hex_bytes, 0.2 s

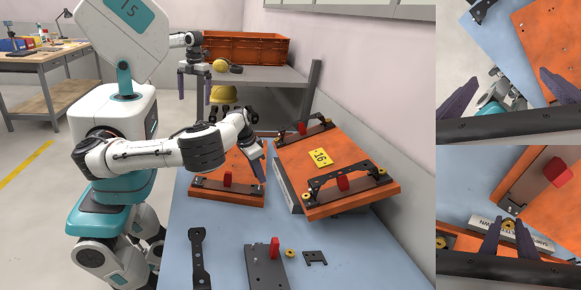R 174 545 783, 39 91 14, -33 0 94, 27. L -93 388 1152, 0 100 0, 88 0 -47, 128. Base. Camera 1497, 2 47 88, 100 -4 0

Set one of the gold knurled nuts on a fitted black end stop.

82C802862800800800FFF800800800800800800000800800800
